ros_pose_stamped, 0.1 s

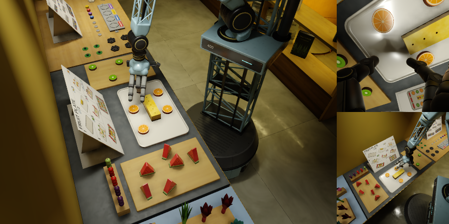R 459 -283 85, 2 1 -100, 86 51 2, 64, tips 0 -45 176, 30 124 157, 0 43 178, -30 124 157. Base. Camera 1249 510 1129, -52 -41 -75, -62 79 0
pose: {position: {x: 0.4595, y: -0.2829, z: 0.0852}, orientation: {x: 0.497, y: 0.868, z: 0.009, w: 0.006}}
gripper: {position: 0.0639}
thumb: {thumb_x: 0.0000, thumb_y: -0.0447, thumb_z: 0.1759}
index: {index_x: 0.0303, index_y: 0.1241, index_z: 0.1573}
middle: {middle_x: 0.0000, middle_y: 0.0425, middle_z: 0.1782}
ring: {ring_x: -0.0303, ring_y: 0.1242, ring_z: 0.1570}
base: {forward: 0.0000, left: 0.0000, turn_left: 0.000}

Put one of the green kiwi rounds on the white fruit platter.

pose: {position: {x: 0.4152, y: -0.3239, z: 0.0810}, orientation: {x: 0.516, y: 0.856, z: 0.005, w: 0.005}}
gripper: {position: 0.0650}
thumb: {thumb_x: 0.0000, thumb_y: -0.0455, thumb_z: 0.1760}
index: {index_x: 0.0303, index_y: 0.1243, index_z: 0.1571}
middle: {middle_x: 0.0000, middle_y: 0.0432, middle_z: 0.1782}
ring: {ring_x: -0.0303, ring_y: 0.1238, ring_z: 0.1572}
base: {forward: -0.0001, left: 0.0000, turn_left: 0.000}
